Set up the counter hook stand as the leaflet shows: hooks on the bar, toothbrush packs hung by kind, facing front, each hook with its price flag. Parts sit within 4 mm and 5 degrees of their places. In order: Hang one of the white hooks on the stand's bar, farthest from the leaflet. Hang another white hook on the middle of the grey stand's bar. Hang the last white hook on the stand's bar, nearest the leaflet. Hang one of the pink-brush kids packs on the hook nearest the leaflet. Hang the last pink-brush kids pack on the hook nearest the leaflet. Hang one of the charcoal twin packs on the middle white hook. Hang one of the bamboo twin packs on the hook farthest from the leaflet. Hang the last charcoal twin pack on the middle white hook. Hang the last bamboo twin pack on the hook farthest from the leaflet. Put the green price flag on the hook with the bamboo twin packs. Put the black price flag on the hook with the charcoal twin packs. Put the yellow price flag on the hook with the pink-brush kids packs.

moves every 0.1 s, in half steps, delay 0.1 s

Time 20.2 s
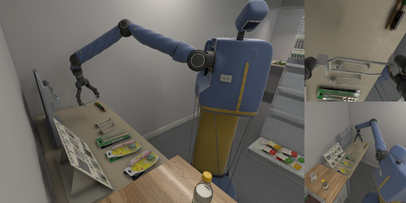C526 R372645563527596492565488575136t500419678i515579679m485576679e457510576

R450414500530500523500
R450418500530500523500
R449418499529500525500
R449420499530500526500
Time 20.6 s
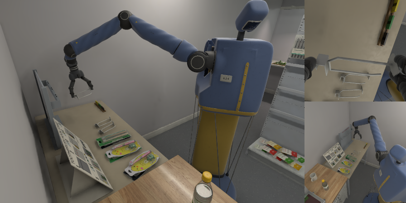C526 R361628564511599513568483572136t500419678i515579679m485576679e459498566

R450420500530500526500
R450422500529500527500e494488442
R448424500529498527500
R448426500529498527500
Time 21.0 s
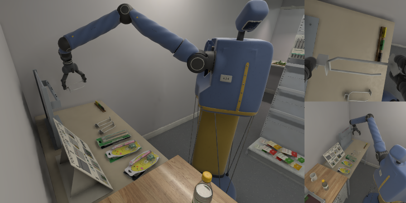C526 R349612563493594534571480568136t500419678i515579679m485576679e460490554

R446428499529498527500
R448430500529500527500
R448430500528500529500
R448432500528498529500
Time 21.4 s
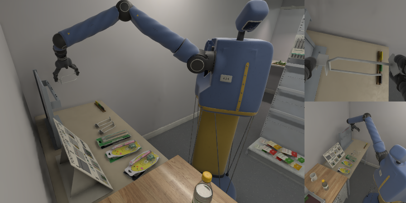C526 R337597563476582552574481564136t500419678i515579679m485576679e461486541

R448436500526498528500
R452442501525498526500
R459452503522498523500
R470462502516498518500
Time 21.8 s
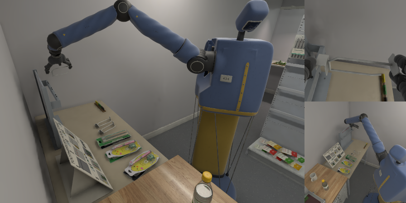C526 R325584563462565566577483561136t500419678i515579679m485576679e460487528

R482472502512498514500
R494484503
hold
hold
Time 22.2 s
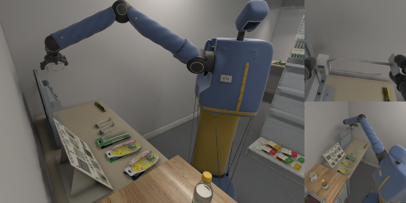C526 R319578563456555571578485561136t500419678i515579679m485576679e459489523

hold
R503496500
hold
R506506500
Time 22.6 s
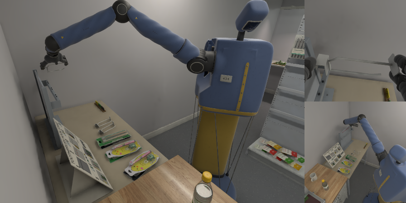C526 R319578563455555570578485561136t500419678i515579679m485576679e459488523

R508522497
R511540491
R510552487
R510558487
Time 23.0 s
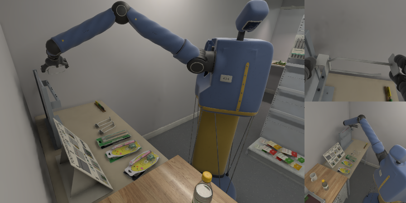C526 R320583562455555571578485561136t500419678i515579679m485576679e458490523

R510554490
R508544494
R506534497
R503524497
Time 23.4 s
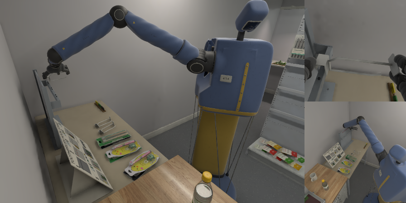C526 R321596559455555571578485561136t500419678i515579679m485576679e456495522

R498518496
R497514494
R499514499
R501514499
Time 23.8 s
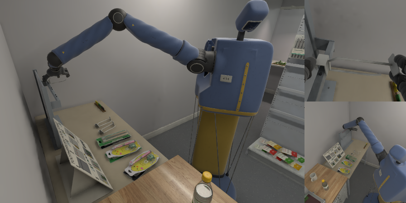C526 R320601558456555571578485561136t500419678i515579679m485576679e454499521

R503516500
R503516500t500527503i500475503m500482502
R504516501
R504514501
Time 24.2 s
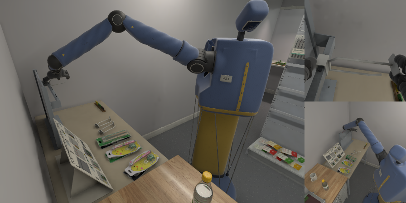C526 R320605558456555571578485561136t500420678i515579679m485576679e453502520

R504508501
R504502501
R504500501
hold
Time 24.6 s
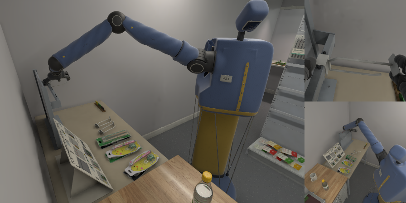C526 R320607558455555571578486561136t500419678i515579679m485576679e452503520

hold
R503496503500500500500
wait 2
R504496501
R506496503500500500500
hold
R503496503
